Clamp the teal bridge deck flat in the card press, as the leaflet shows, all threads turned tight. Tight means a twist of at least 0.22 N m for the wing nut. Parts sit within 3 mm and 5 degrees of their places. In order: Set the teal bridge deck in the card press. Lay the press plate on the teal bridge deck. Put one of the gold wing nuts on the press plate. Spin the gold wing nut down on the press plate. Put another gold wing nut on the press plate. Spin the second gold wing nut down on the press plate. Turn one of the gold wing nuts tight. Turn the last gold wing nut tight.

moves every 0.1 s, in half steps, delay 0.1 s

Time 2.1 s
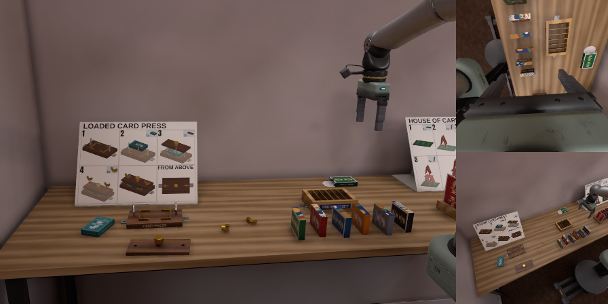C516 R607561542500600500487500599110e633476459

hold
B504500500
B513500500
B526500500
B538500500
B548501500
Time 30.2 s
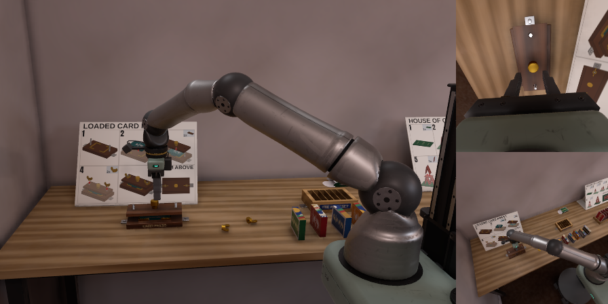C516 R451617537497600500488500599054e508524473

R604488477498510513500
R610500474499510514500
R613512474499510514500
R613518474498510513500
R610524474500512511500
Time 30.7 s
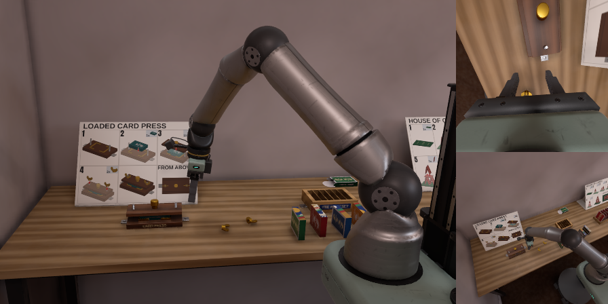C516 R481618530484599500498500600056e526501471

R606532476500512511500e562464516
R590534479500508511500e554478523
R566532485500506508500
R543526490498504504500
R523522495500502503500
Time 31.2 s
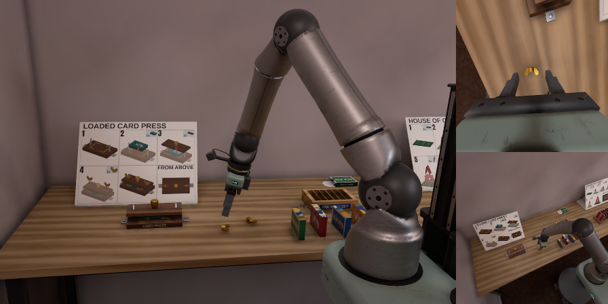C516 R503626526475597502506500600056e540495477

R510518496
R504512499
R500508500
hold
R500500500
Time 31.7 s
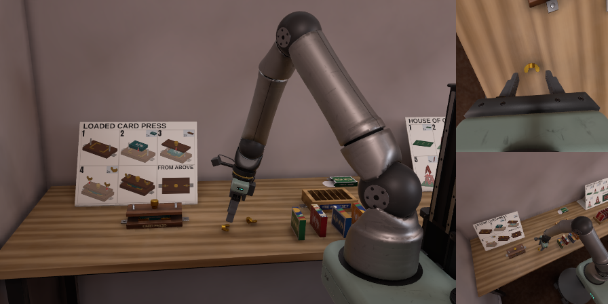C516 R504629525474597502506500600056e540496479

hold
hold
R497514500499502501500
R492530500
R489538500
R489534500500502500500
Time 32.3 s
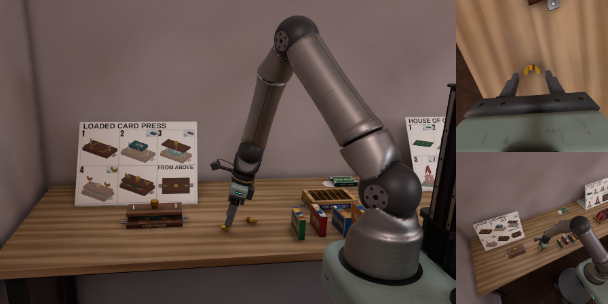C516 R503634525474596501507500600056e539500483

R493528501
R494520500
R496512501
R497506500
R500504500
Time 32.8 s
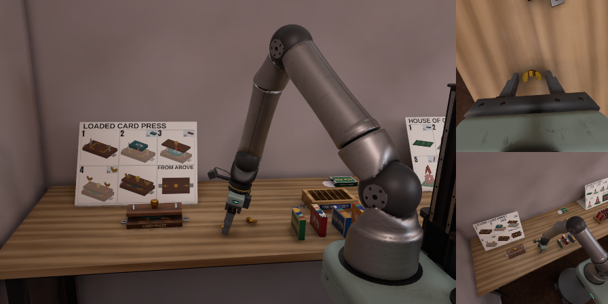C516 R501639525474596502508500600056e538503486

hold
R500500500
R500500500500500500460
R500500500500500500460
R500500500500500500460
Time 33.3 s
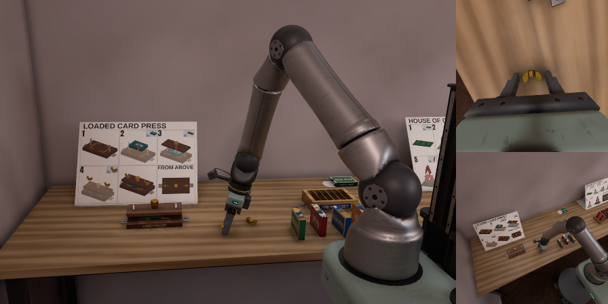C516 R501639525474596502508500600039e538503487

R500500500500500500490
R500500500500500500490
R500500500500500500490
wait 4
R499480499499498499500
R492460500500494494500
R469450502501480480500e451490439
R446450504501464463500e418512423
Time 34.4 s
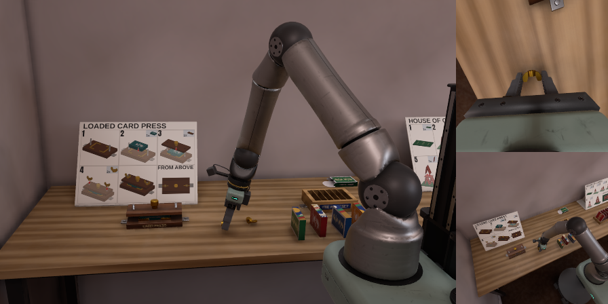C516 R500634525477597501503500600039e533501479

R429456506506452448500
R418460511513444441500
R410468515521442440500
R407474518528442442500
R403478519533440445500
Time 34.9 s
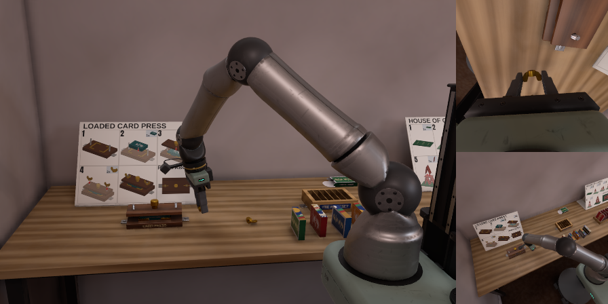C516 R478622528525596513456500590039e506517459

R400480522540440449500
R397482525547438454500
R393486523550438459500
R390490523554440467500e456606426
R390492520556440472500
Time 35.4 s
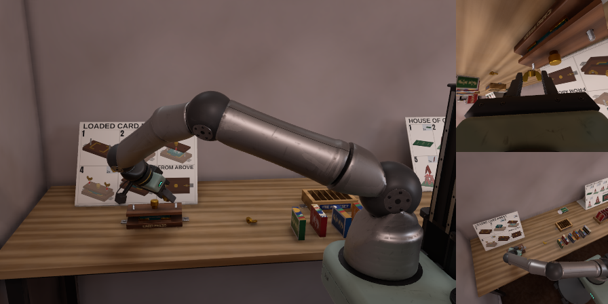C516 R450617534539563567414499551039e490544441

R403498513550448481500
R426506511539460489500
R450512508526474495500
R470514503516484496500
R486512502509490497500
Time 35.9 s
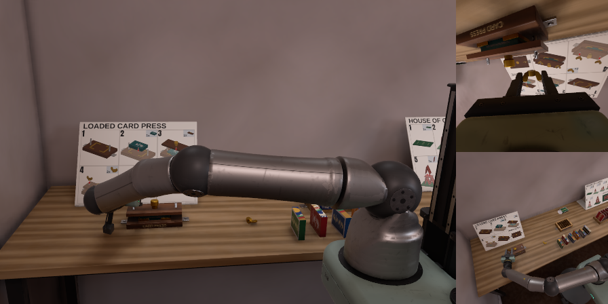C516 R430617537515529594401499516039e487563432

R494510500
R500508500
hold
hold
R500500500
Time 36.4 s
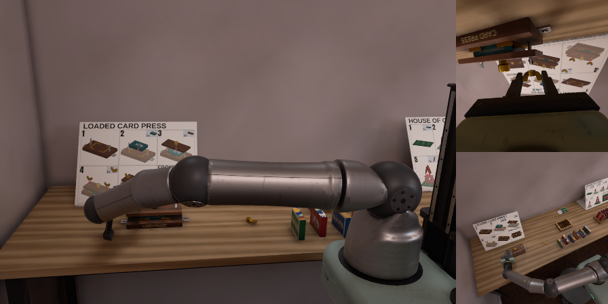C516 R429619537512527596401499513039e487565431

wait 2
R499508501503500500500
R499516501
R500514503503500500500
R499508501
R500508500
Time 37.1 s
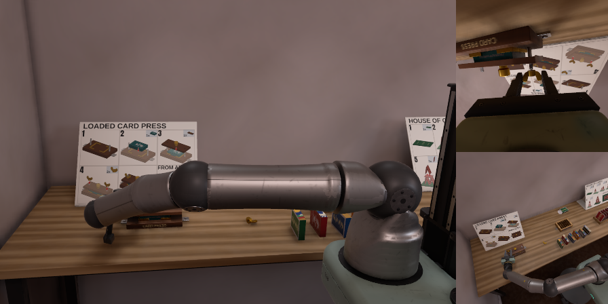C516 R429622537512525596401499513039e487568432

R500508500
R500508500
hold
hold
hold
R500504500
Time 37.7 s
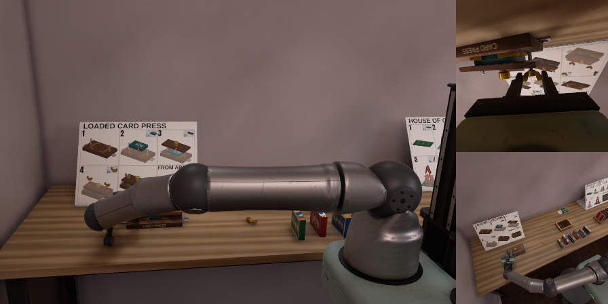C516 R429623537512525596401499513039e487569432

R500510500
R500510500
R500504500500500500511
hold
hold
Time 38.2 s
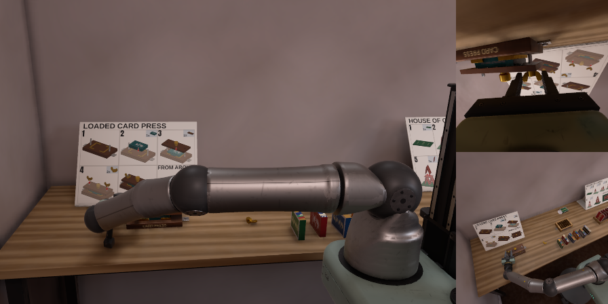C516 R429625537513525596401499513050e487570433

hold
R500500497497500500500
R498500483483498505500
R495498469467496509500
R495496469449494515500
R497498476431494517460
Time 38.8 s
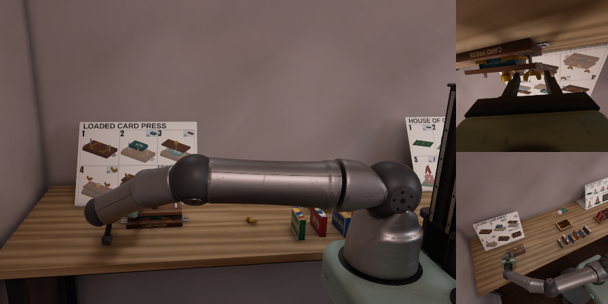C516 R428625533509542590401496511050e488555433

R500498489420492520460
R499498496416490524460
R497498500418490524482
R497498500424492521500
R499498501439492516500
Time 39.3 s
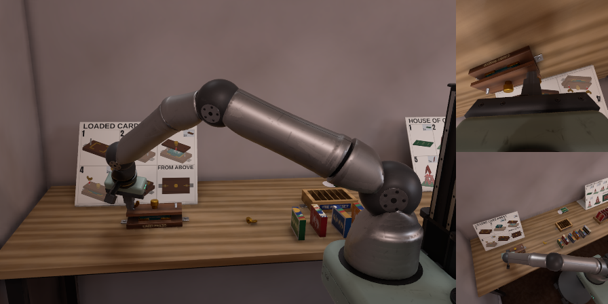C516 R428625530490592538402485510000e503529468

R498500504456494514500
R486502505474498508500
R477504513490502501500
R475504534497506500500
R484502556499508501500
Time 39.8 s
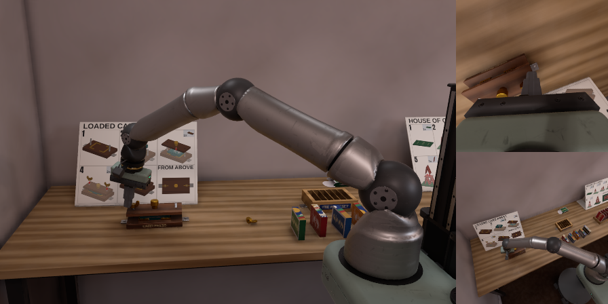C516 R424625532483598511403481513000e506537482

R518502557499508501500
R549502541499508501500
R561500504499508501500
R555502468500508500500e521422475
R522500441499508501500
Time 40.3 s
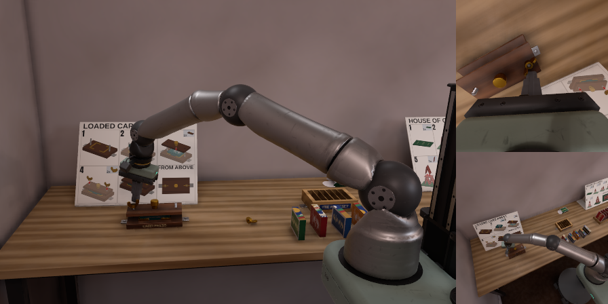C516 R432625540482598511404480521000e511530484

R482500437499508501500
R450500461497508500500
R437500493497506500500
R449502534499506501500
R478500559499508501500
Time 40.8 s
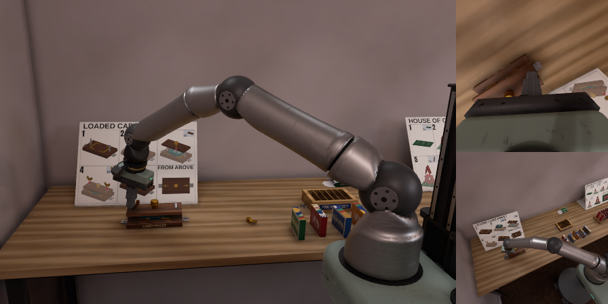C516 R424625532482598511406480528000e505538481

R522500559499508501500
R552500542500508503500
R561500501500508500500
R554500464500508500500
R519500441499508501500
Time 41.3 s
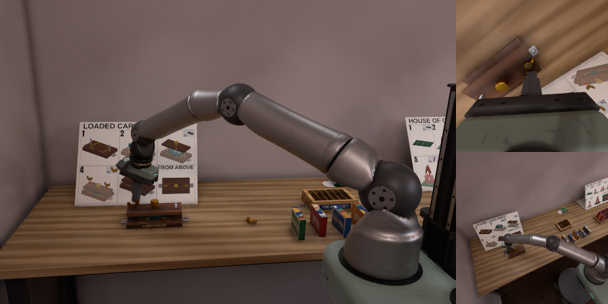C516 R432625540482598512409479536000e510530483

R481500438497508500500
R448502464497506500500
R435500498497506500500
R453500538497508500500
R479502560499508501500
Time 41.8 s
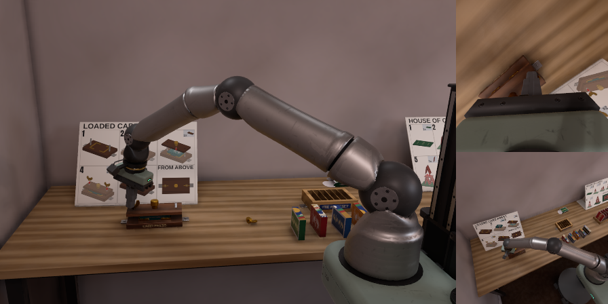C516 R424625532482598511412479543000e505538481

R523500557500508503500
R554500537500508503500
R561498498499508501500
R550500462500508500500
R516500438500506500500
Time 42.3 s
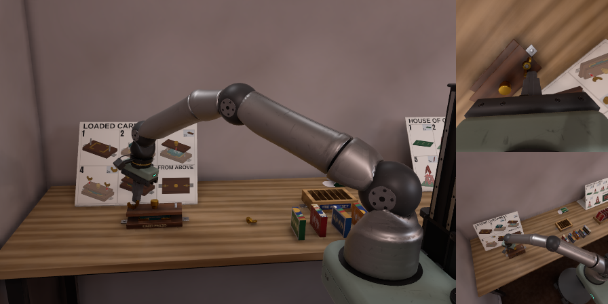C516 R432625540482598511416478550000e510530482

R478500438497506500500
R447502467497508500500
R435500503497508500500
R455500539499508501500
R485502563499506501500
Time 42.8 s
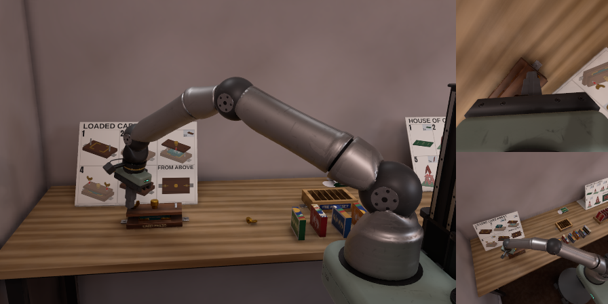C516 R423625532482598511420479556000e505538480

R526500558499506501500
R555502536500508503500
R561498495500508503500e523426487
R547500459500508500500
R512502440500508500500
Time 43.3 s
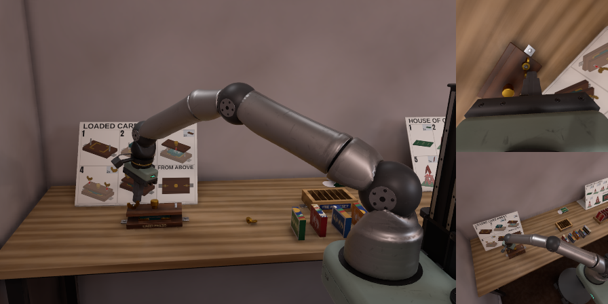C516 R432625539482598511425479562000e509530480

R475500441497508500500
R446500471497508500500
R435500503499506501500
R457502527499506501500
R482500533
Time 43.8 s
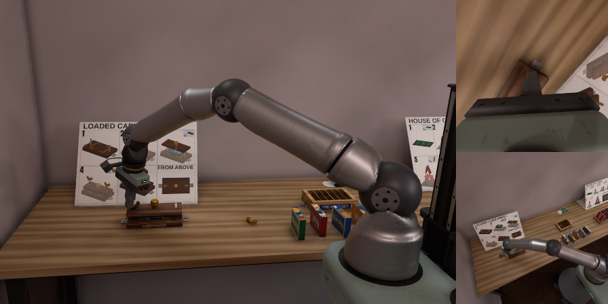C516 R423625532482598511429479568000e504538478

R496500525
R500500511
hold
hold
R501482501
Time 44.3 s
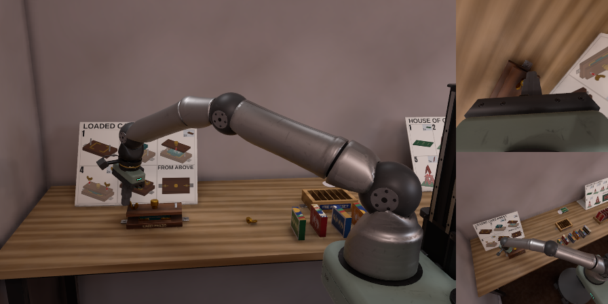C516 R422625536482598511430479568000e504541480

R507462502
R535454503497502500500
R565462502494500500540
R595472505492500500540
R616484504489500500540
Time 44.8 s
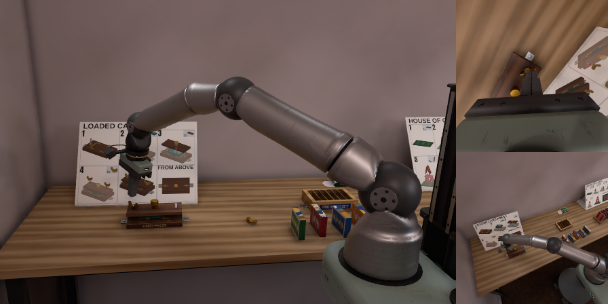C516 R432616537482598509430481569030e512524480

R624494505489500500516
R624500505489498500500
R624506505489498500500
R626508506489500500500
R624512505489500500500e562464516
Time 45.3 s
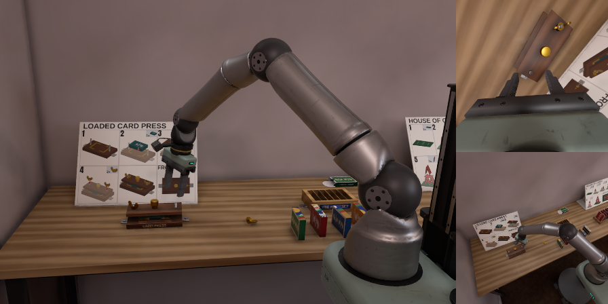C516 R467616539481598499430488571056e532507486

R624514505489498500500
R624518505487498498500
R624520505489498500500
R620524503489498500500
R616526504490498498500
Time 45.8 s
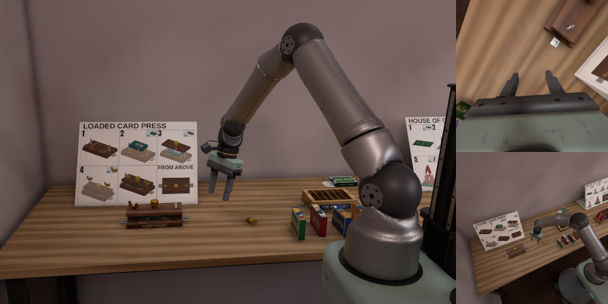C516 R501620540481598488429495570056e550501492

R596528501492500500500
R572526498494500500500
R545522499496500498500
R524520499
R510514499
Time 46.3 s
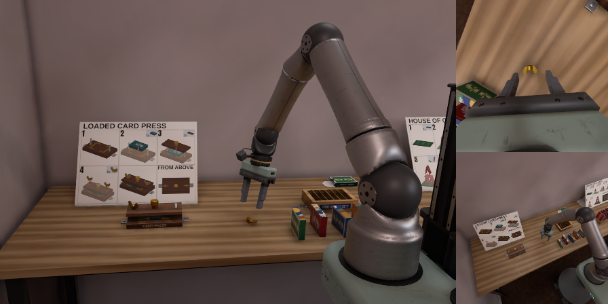C516 R522627540482597482429499570056e558502497

R504510499
hold
hold
hold
R496514498497498500500
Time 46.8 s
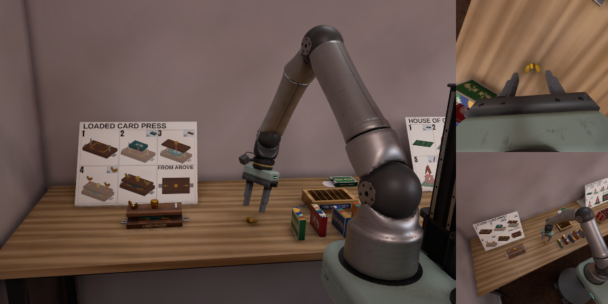C516 R523629540482597482429500570056e558503498

R494530497497496500500
R493536496499496501500
R492534494
R495528494
R496520496
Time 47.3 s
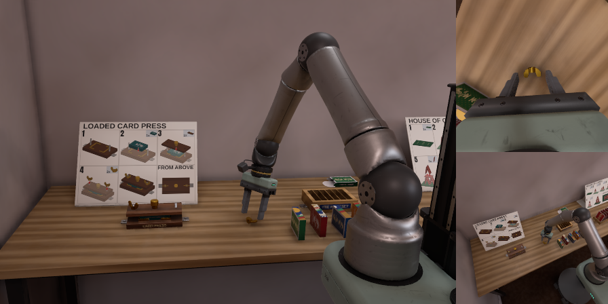C516 R521637539482596480427500569056e556508502

R497512497
R497508500
hold
hold
R501500499500500500460
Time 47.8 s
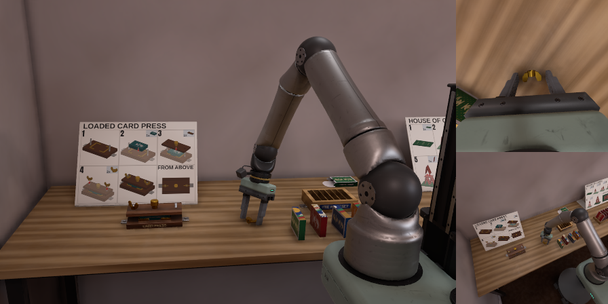C516 R521640539482596481427500569056e556509503

R501500499500500500460
R500500500500500500460
R500500500500500500490
R500500500500500500490
R500500500500500500490
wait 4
R499480501501498499500
